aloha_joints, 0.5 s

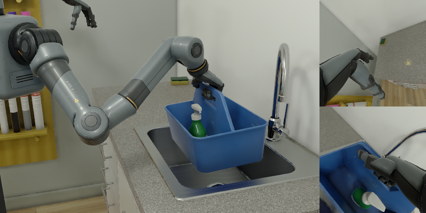R joints -7 44 36 115 48 -92 11, 431 -563 330, -4 9 -100, 94 -32 -6, 0, tips 95 67 77, 25 44 67, 6 39 68, -13 34 62. L joints 102 84 -74 109 -92 77 -130, 528 155 530, 0 0 -100, -100 0 0, 96, tips 17 13 122, 29 -106 123, 6 -107 125, -18 -107 121. Torso joints 738. Camera -531 -1178 716, 72 61 -32, 64 -77 -1
[1.784, 1.468, -1.296, 1.906, -1.601, 1.336, -2.264, 1.00, 0.017, 0.013, 0.122, 0.029, -0.106, 0.123, 0.006, -0.107, 0.125, -0.018, -0.107, 0.121, -0.117, 0.764, 0.624, 2.007, 0.833, -1.610, 0.195, 0.00, 0.095, 0.067, 0.077, 0.025, 0.044, 0.067, 0.006, 0.039, 0.068, -0.013, 0.034, 0.062, 0.738]

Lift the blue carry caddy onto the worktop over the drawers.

[1.783, 1.472, -1.295, 1.909, -1.600, 1.334, -2.264, 1.00, 0.017, 0.013, 0.122, 0.029, -0.106, 0.123, 0.006, -0.107, 0.125, -0.018, -0.107, 0.121, -0.057, 0.835, 0.654, 2.012, 0.882, -1.703, 0.234, 0.00, 0.095, 0.067, 0.073, 0.025, 0.042, 0.064, 0.006, 0.040, 0.062, -0.013, 0.035, 0.058, 0.738]
